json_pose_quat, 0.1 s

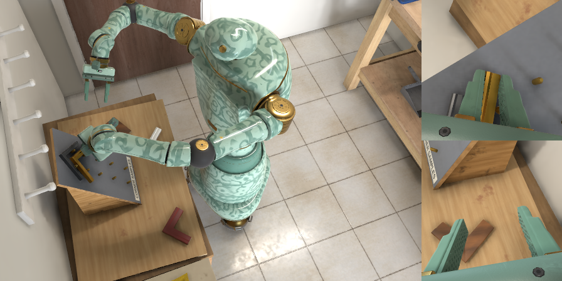R 496 -276 212, 55 46 -70, 81 -48 32, 60. L 630 -96 237, 19 -55 -81, -11 81 -58, 18. Base. Camera 753 706 1502, -32 -39 -86, -79 62 2
{"right": {"position": [0.496, -0.276, 0.212], "rotation": [0.045, -0.769, -0.507, -0.387], "gripper": 0.060}, "left": {"position": [0.630, -0.096, 0.237], "rotation": [0.076, -0.080, 0.948, -0.297], "gripper": 0.018}, "base": [0.000, 0.000, 0.000]}

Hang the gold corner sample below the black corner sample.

{"left": {"position": [0.630, -0.096, 0.236], "gripper": 0.033}}
